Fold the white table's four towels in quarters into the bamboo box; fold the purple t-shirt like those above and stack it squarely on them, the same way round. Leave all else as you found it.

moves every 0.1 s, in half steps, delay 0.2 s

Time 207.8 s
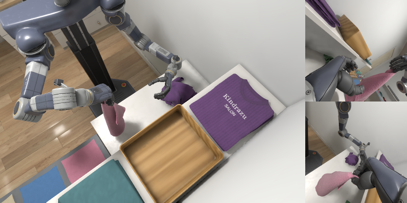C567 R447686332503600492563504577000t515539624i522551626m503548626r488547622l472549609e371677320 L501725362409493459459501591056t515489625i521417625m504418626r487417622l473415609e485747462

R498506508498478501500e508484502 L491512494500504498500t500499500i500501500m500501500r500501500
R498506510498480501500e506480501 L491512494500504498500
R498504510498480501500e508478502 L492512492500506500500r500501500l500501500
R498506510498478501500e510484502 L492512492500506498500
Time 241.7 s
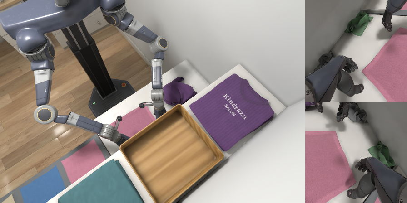C567 R454798308479597510590523464075t515502625i521592626m504592625r487593622l472594608e371710325 L508792343493598520472479594050t515485624i521421625m504420625r487420621l472418609e511722435

R508496533496472493500t500496500 L494484542490510498500
R508498533498472491500t500496500i500503500m501504500r500504500l499506497 L494484542490512498500e506502553
R507500531500472492500 L496482540490514498500
R508500527499472494500t501498500i500502500m500503500r500503500l499506497 L496480540490514500500
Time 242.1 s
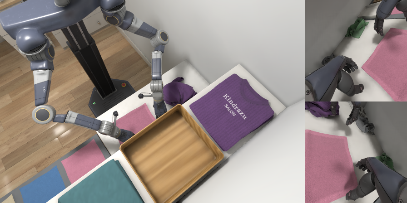C567 R457797316484599502598516486089t514495625i521599626m504598625r487599622l473595607e367712326 L507788353497599510481489598050t515485624i521421625m504420625r487420621l472418609e512725453

R510500527502472492500 L495480544489514502500
R511504531502472492500t500498500i500502500m500502500r500502500 L495480546489514502500
R511506531501472494500l500504498e512514509 L494480548490516500500
R513506532501472494500t500498499i500502499m500502500r500502500l500504498e517514508 L496480549488516499500
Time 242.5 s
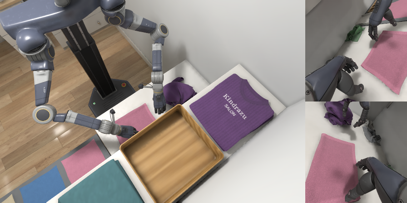C567 R459798322490599500599510507094t515492624i521601626m504602625r487602622l472599605e367716328 L506784362499600502491498600050t515485624i521421625m504420625r487420621l472418609e511725466

R515508532502472492500e516520512 L496480550487514501500
R517510533502472492500t500498499i500502499m500502500r500502500l500502499 L493480552489514502500
R517512533502472492500m500502500 L493480554489516502500
R517512533502472492500r500501500l500501499 L493480554489516502500
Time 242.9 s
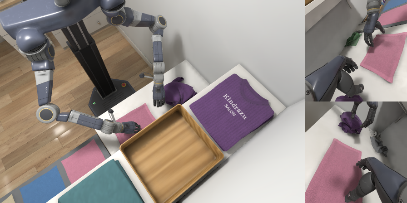C567 R463800329495600500596505529096t515491624i522603625m504604625r487604622l472603603e370720331 L505780372499600493503507600050t515485624i521421625m504420625r487420621l472418609e508722481

R515512530499474494500t500498500i499501500m500502500r500502500 L494482548490514500500e490472551
R512510526499478496500t500499500m500501500r500501500 L496486542492512500500
R508508518501486496500t500499500i500501500m500501500r500501500l499503498 L494490532496508501500
R503504511501492496500 L495492519498506500500
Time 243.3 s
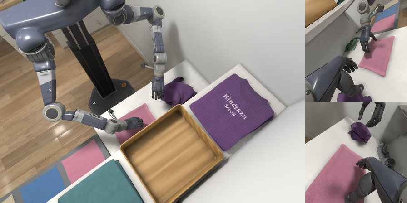C567 R467803336500600500588500548096t515488623i521605624m504606625r487606622l473601604e375723334 L504776383498599485514515598050t515485624i521421625m504420625r487420621l472418609e505716494

R501502504500496498500
hold
R498498501
L498500501
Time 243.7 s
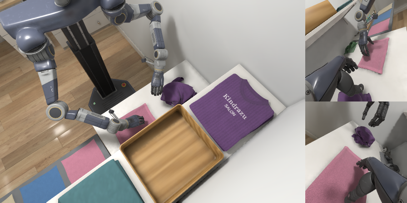C567 R468804338501600501585498553096t515488623i521606624m504606625r487607622l473601604e376725335 L504775387497599483518517597050t515485624i521421625m504420625r487420621l472418609e504716496

hold
R498502500
R498506500
R498512500
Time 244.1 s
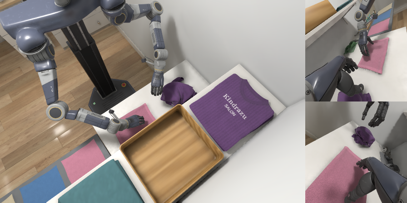C567 R468804338501600501585498553096t515488623i521606624m504606625r487607622l473601604e376725335 L504775387497599483517517597050t515485624i521421625m504420625r487420621l472418609e504716496

R496516499
R498522500500498500500
R498526500
R498524500
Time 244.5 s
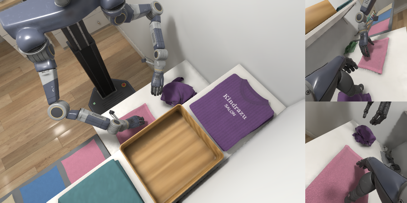C567 R468808337501600501585498553096t515488623i521606624m504606625r487607622l473601604e378727337 L504775387497599483517517597050t515485624i521421625m504420625r487420621l472418609e504716496

R496518499
R496512499
R498508500
R500502502500502500500
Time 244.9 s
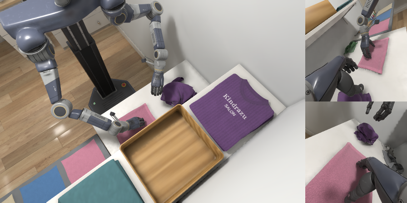C567 R468812337501600501584498553096t515488623i521606624m504606625r487607622l473601604e380729339 L504775387497599483517517597050t515485624i521421625m504420625r487420621l472418609e504716496

R498500501500506502500e499494494
R496500501498510501500
R498498501498516500500
R497498503500520498500
